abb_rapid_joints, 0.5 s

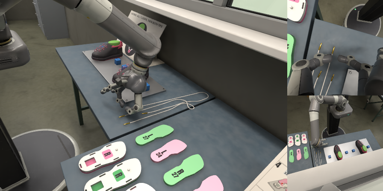R joints 75 60 43 85 -75 86 -136, 398 -451 38, -31 5 -95, -6 100 7, 13, tips 0 -19 158, 30 124 157, 0 17 160, -30 124 157. Torso joints 753. Base. Camera 50 -923 532, 56 59 -58, 76 -64 9
MoveAbsJ [75.4,60.1,43.4,84.7,-75.3,86.4,-136.0], vmax, fine, tool0;
g_MoveTo 13.0;
Set_thumb [0.0,-19.4,157.9];
Set_index [30.3,124.3,157.1];
Set_middle [0.0,16.9,159.8];
Set_ring [-30.3,124.3,157.1];
Set_torso [753.3];
Set_base [0.0,0.0,0.0];

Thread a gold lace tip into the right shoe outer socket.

MoveAbsJ [83.9,59.9,47.8,92.4,-73.7,71.6,-129.3], vmax, fine, tool0;
g_MoveTo 13.1;
Set_thumb [0.0,-19.3,158.0];
Set_index [30.3,124.2,156.8];
Set_middle [0.0,17.2,160.0];
Set_ring [-30.3,124.2,156.8];
Set_base [0.2,0.0,0.0];
